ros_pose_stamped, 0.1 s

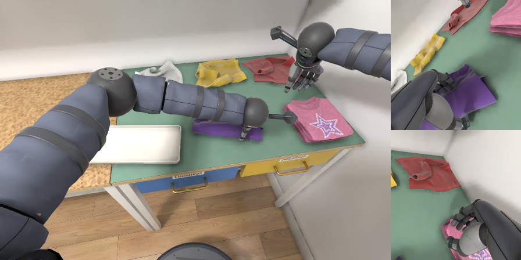R 663 -271 932, -1 8 -100, 76 -64 -6, 21, tips 15 29 124, 21 65 125, 4 65 126, -13 65 121, -28 67 110. L 550 -120 824, 1 0 -100, -100 3 -1, 67, tips 15 -7 125, 21 -89 126, 4 -90 125, -12 -91 122, -27 -93 108. Base. Head 5 52. Camera 125 6 1345, 61 5 -79, 9 -100 0
right_pose: {position: {x: 0.6629, y: -0.2709, z: 0.9322}, orientation: {x: -0.906, y: -0.421, z: -0.010, w: 0.038}}
right_gripper: {position: 0.0207}
right_thumb: {thumb_x: 0.0150, thumb_y: 0.0289, thumb_z: 0.1243}
right_index: {index_x: 0.0209, index_y: 0.0646, index_z: 0.1254}
right_middle: {middle_x: 0.0042, middle_y: 0.0646, middle_z: 0.1256}
right_ring: {ring_x: -0.0125, ring_y: 0.0647, ring_z: 0.1213}
right_little: {little_x: -0.0278, little_y: 0.0669, little_z: 0.1095}
left_pose: {position: {x: 0.5503, y: -0.1197, z: 0.8243}, orientation: {x: -0.698, y: 0.716, z: -0.002, w: 0.005}}
left_gripper: {position: 0.0670}
left_thumb: {thumb_x: 0.0149, thumb_y: -0.0074, thumb_z: 0.1249}
left_index: {index_x: 0.0209, index_y: -0.0892, index_z: 0.1256}
left_middle: {middle_x: 0.0042, middle_y: -0.0896, middle_z: 0.1253}
left_ring: {ring_x: -0.0123, ring_y: -0.0913, ring_z: 0.1216}
left_little: {little_x: -0.0274, little_y: -0.0928, little_z: 0.1079}
base: {forward: 0.0000, left: 0.0000, turn_left: 0.000}
head: {pan: 0.086, tilt: 0.906}

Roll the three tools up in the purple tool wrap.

right_pose: {position: {x: 0.6627, y: -0.2708, z: 0.9321}, orientation: {x: -0.906, y: -0.421, z: -0.010, w: 0.037}}
right_gripper: {position: 0.0206}
right_thumb: {thumb_x: 0.0150, thumb_y: 0.0290, thumb_z: 0.1243}
right_middle: {middle_x: 0.0041, middle_y: 0.0651, middle_z: 0.1254}
right_ring: {ring_x: -0.0125, ring_y: 0.0653, ring_z: 0.1213}
right_little: {little_x: -0.0279, little_y: 0.0663, little_z: 0.1095}
left_pose: {position: {x: 0.5502, y: -0.1196, z: 0.8244}, orientation: {x: -0.698, y: 0.716, z: -0.002, w: 0.005}}
left_gripper: {position: 0.0726}
left_thumb: {thumb_x: 0.0149, thumb_y: -0.0030, thumb_z: 0.1247}
left_index: {index_x: 0.0208, index_y: -0.0904, index_z: 0.1255}
left_middle: {middle_x: 0.0042, middle_y: -0.0908, middle_z: 0.1252}
left_ring: {ring_x: -0.0124, ring_y: -0.0911, ring_z: 0.1216}
left_little: {little_x: -0.0274, little_y: -0.0927, little_z: 0.1082}
base: {forward: -0.0001, left: 0.0000, turn_left: 0.000}
